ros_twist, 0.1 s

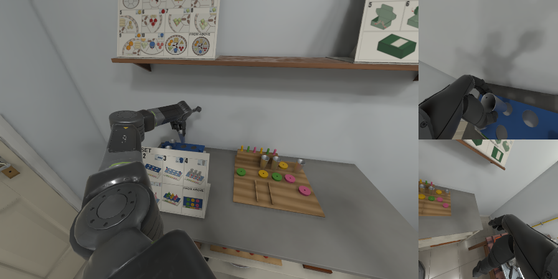R 351 -233 587, 0 0 -100, 100 0 0, 96, tips 15 -12 123, 21 106 124, 4 106 125, -13 107 122, -28 104 102. L 390 763 181, 0 0 -100, -8 -100 0, 38, tips 15 -19 124, 24 -72 125, 7 -72 126, -10 -42 58, -22 -41 53. Base. Head 50 35. Camera 47 70 665, 52 63 -58, 77 -64 0

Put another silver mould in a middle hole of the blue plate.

right_twist: {linear: {x: -0.004, y: 0.001, z: 0.001}, angular: {x: 0.00, y: 0.00, z: 0.00}}
right_gripper: {position: 0.096}
right_thumb: {thumb_x: 0.000, thumb_y: 0.000, thumb_z: 0.000}
right_index: {index_x: 0.000, index_y: 0.000, index_z: 0.000}
right_middle: {middle_x: 0.000, middle_y: 0.000, middle_z: 0.000}
right_ring: {ring_x: 0.000, ring_y: 0.000, ring_z: 0.000}
right_little: {little_x: 0.000, little_y: 0.000, little_z: 0.000}
left_twist: {linear: {x: -0.002, y: 0.002, z: -0.130}, angular: {x: 0.00, y: 0.00, z: 0.00}}
left_gripper: {position: 0.023}
left_thumb: {thumb_x: -0.004, thumb_y: -0.026, thumb_z: -0.002}
left_index: {index_x: 0.006, index_y: 0.010, index_z: 0.005}
left_middle: {middle_x: 0.000, middle_y: 0.011, middle_z: -0.001}
left_ring: {ring_x: 0.000, ring_y: 0.000, ring_z: 0.000}
left_little: {little_x: 0.000, little_y: 0.000, little_z: 0.000}
cmd_vel: {linear: {x: 0.000, y: 0.000}, angular: {z: 0.00}}
head: {pan: 0.00, tilt: 0.00}
